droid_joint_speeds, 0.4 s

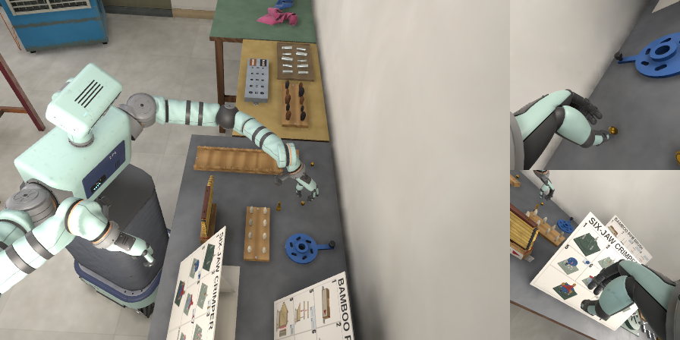R joints 114 93 -64 134 119 -94 89, 448 -202 238, 0 0 -100, 98 19 0, 19, tips 12 24 104, 18 55 105, 3 56 105. L joints 80 54 -48 66 77 -78 58, 734 300 51, -1 1 -100, -99 -12 1, 21, tips 12 -22 105, 18 -56 106, 3 -56 105. Torso joints 138. Base. Camera 832 -416 1063, -24 57 -78, 90 44 5

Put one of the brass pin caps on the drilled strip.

[0.00, 0.00, 0.00, 0.00, 0.00, 0.00, 0.00, 0.76, 0.000, 0.000, 0.000, 0.000, 0.000, 0.000, 0.000, 0.000, 0.000, -0.06, -0.01, 0.00, 0.00, -0.05, 0.08, -0.01, 0.74, 0.000, 0.000, 0.000, 0.000, 0.000, 0.000, 0.000, 0.000, 0.000, 0.000, 0.000, 0.000, 0.000]
